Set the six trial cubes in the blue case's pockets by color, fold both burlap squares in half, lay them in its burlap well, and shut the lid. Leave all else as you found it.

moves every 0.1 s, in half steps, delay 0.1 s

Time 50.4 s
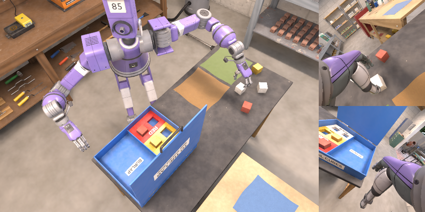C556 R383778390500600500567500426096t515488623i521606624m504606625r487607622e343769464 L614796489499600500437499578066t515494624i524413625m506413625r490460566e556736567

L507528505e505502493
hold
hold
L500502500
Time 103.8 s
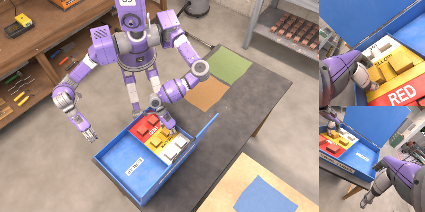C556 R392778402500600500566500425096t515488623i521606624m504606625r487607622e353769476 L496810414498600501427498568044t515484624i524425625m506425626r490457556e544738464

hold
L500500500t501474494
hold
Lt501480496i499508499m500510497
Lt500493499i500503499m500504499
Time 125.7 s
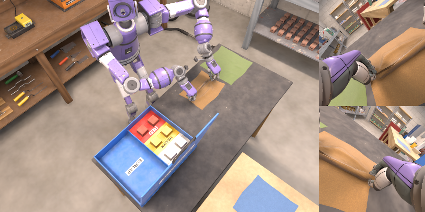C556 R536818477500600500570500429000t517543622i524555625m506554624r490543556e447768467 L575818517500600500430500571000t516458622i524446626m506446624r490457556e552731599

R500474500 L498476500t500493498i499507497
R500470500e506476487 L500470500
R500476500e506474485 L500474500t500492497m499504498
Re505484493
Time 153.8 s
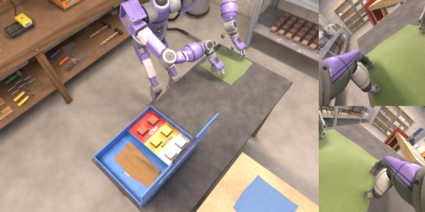C556 R586819530500600499571499429060t515509624i524584625m506585625r490540566e501764513 L626820570500600499429501571059t514491624i523417626m506416625r490460566e601730650

R500514500 Li501499500
Rt500505501i500497501m500498501 Lt501496500i501502500m501502501
Rt500507501i500494501m500495501 L500514502500502500500t500495500i501505500m500505500
Ri500495500
Rt501505500 Li500505500m500505500
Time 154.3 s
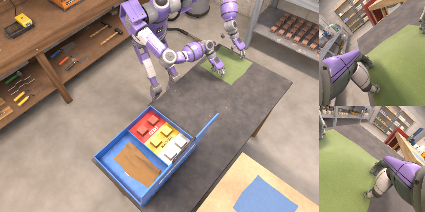C556 R586819530500600499571499429059t514509625i524582626m506584625r490540566e501764513 L626820570501600499429501571058t515491624i524419626m506417625r490460566e601730650

Rt501499500i500495500m501500500 Li500505500m500505500
Rt501508499i500497500m501495499r500500499
Rt501519498i499493499m500490498r500500497 Lt501499500m500505500
Rt502527496i499489498m500486497 Lt501495500i500502500m500502500
Rt502528496i499487498m500489498r500500497 Lt501485499i499507499m500506499r500500498
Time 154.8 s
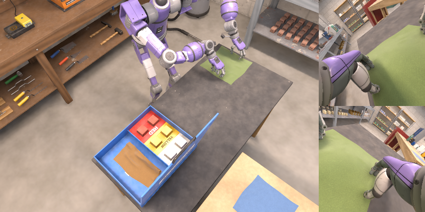C556 R586819530500600499571499429054t514510624i523579625m506580625r490540565e501764513 L626820570501600499430501571057t514492624i524420626m506419625r490460566e601730650

Rt503527495i500487498m500492499r500500497 Lt502475497i499511498m500510497r500500497
Rt503525495i500491499m500494500 Lt502472496i499513498m500512497
R503510490t503523495i500493499m500494499r500500497 L504512501t503472495i499513498m500509498r500500497
Rt502518496i500493499m500493499r500501497 L507508497t503473495i499509499m500507499r500500497
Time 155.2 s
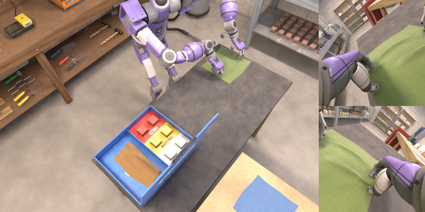C556 R585820531500600500571500430024t514527622i523564623m506567623r490540561e501764513 L625820571500600500430500571044t514487624i523427624m506428623r490460564e601730651

R501506496t501509498i499493499m500493499 Lt503476495i499508499m500506500
Rt501506499i499494500m500494500r500501498 L502506502t501488497i500508499m500507499r500500497
Rt500505499i499494499m500495499r500501498 Lt500493499i500507500m500507500
Rt500505499i499492499m500495499 Lt500495499i500508499m500506499r500499497
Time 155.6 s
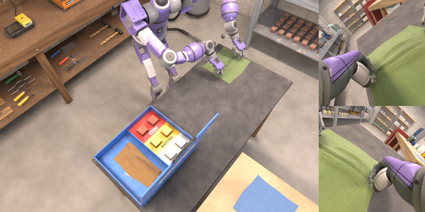C556 R586820530501600499571499429000t517545618i523558623m506559622r490541558e501764513 L626820569500600499430501571007t517459619i523437623m506437622r490460560e601731650

Ri499492498m500495499r500501499 Lt500495499i499510498m499506499
Rt500501501i499493499m500497501r500501499 Lt500495499i499511498m499506499r500499498
Rt500498502i500495500m500499502 Lt500495499r500499498
Rt499495503i500496500m500501502 Li499509498m500505499r500499499
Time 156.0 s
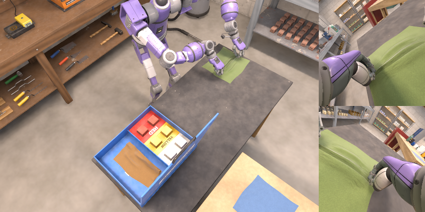C556 R586820530501600499571499429000t517547619i523557624m506554622r490543556e501764513 L626820569501600498430502571000t517454619i523441624m506443622r490459557e601730650

Rt499495502 Lt500499500i499507498m500504499r500499499
Rt499495502i500497500m500501501r500500501 Lt499503502i500505499m500503500r500499499
Rt499495502r500499502 Lt499505503i500503500m500501501
Ri500498500m500501501r500499503 Lt499506503i500502500m501500501r500499500
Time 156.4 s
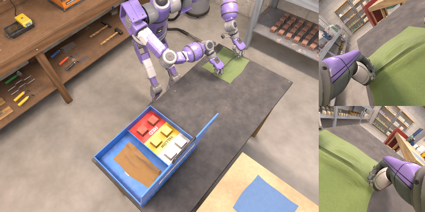C556 R586820530501600499571498429000t516542622i523556625m506555624r490543556e501764513 L626820569501600498430502571000t517455620i523443624m506444623r490457556e601730650

R498510502502500502500t500497501r500499504 Lt499506502m501499501r500500502
Rr500499504 Li500502500r500501503
Rt500497501r500499503 Lt499503501m500499501r500502503
R495506503r500499503 L497506506t500503501i500501500m500499501r500502504
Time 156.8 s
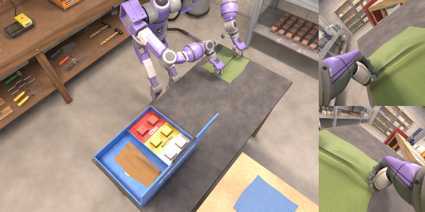C556 R586819530501600499571499429001t515539623i523555625m506556625r490542560e501764513 L626820570501600498430502571003t516461623i524443625m506444624r490457557e601730650

R495500503t500497501 L497500506t500503501
R495492503t500496501i500499500m500501501 L493492507t500503501i500501500m500498501r500500503
R493484507t500491501i501506501m500507501r500500502 L488484512t499508501i500495501m500493501r500500503
R493480507t500485501i501516501m500515501r500500502 L486480514t499514501i500486501m500485501r500501504
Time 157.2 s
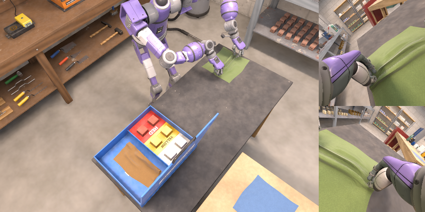C556 R586819530500600500571499429003t515537624i523554625m506556625r490541563e501764512 L626819570500600499430501571006t515464624i524443625m506443625r490459561e600730651

R493486505t500484500i500519500m500517500r500500503 L491484509t500515500i500483500m500484500r500501504
R498492502t500488500i499514499 L496492501t500511500
hold
R502502500m500502500 Lm500498500
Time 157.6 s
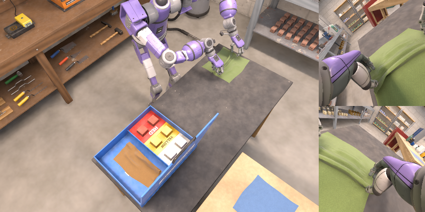C556 R584816531500600500571499429037t515521624i524573626m506573625r490540566e501763512 L624816572500600499430501571038t515479624i524427626m506426625r490460566e599729654

R500504500 L500504502i500499500
R500508500 L500508502
R500514500 L500514500
R500518500 L500516500
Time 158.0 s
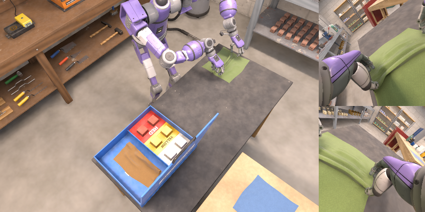C556 R585816531500600500571500429042t515518624i523575625m506575625r490540566e501763512 L624817572500600499430501571042t515482624i524425625m506425625r490460566e599729654

R500516500 L500516500
R500514500 L500514500
R500512500 L500512500
R500512500 L500512500
